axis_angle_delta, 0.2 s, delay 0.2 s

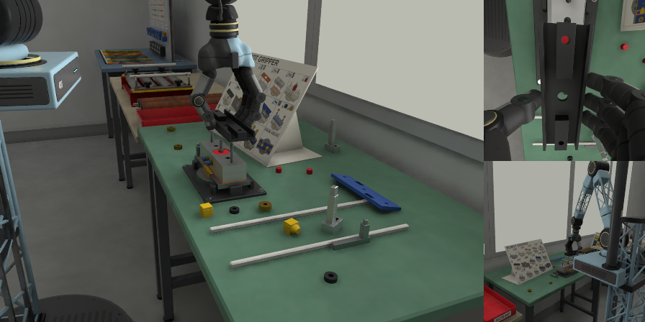R 532 -143 181, 5 1 -100, 99 14 5, 52, tips 0 -41 175, 30 35 178, 0 35 178, -30 35 178. Base. Camera 371 -1009 423, 20 91 -36, 98 -21 1

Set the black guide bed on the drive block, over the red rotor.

position: -0.4 6.3 -1.6; rotation: -0.92 0.38 -0.05 0.4; gripper: 3.7; thumb: 0.0 1.9 -0.5; index: 0.0 -1.0 -0.2; middle: 0.0 -1.1 -0.2; ring: 0.0 -1.1 -0.2
base: 0.0 0.0 0.0
